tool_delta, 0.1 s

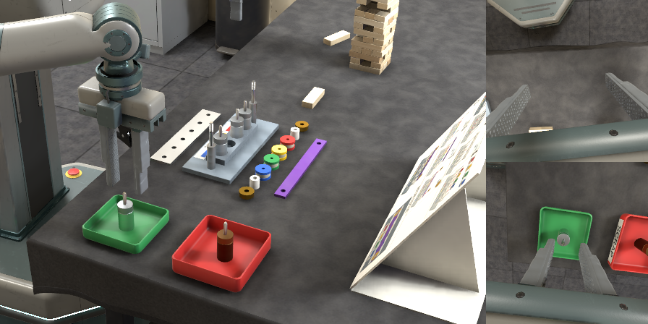R -170 742 1086, 1 100 -1, 90 -1 -43, 42. L 25 692 1731, 0 100 0, 34 0 94, 128. Camera 843, 1 54 84, 100 -2 0

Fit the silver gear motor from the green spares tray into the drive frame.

R501493502501500500500 L499500500500500500500
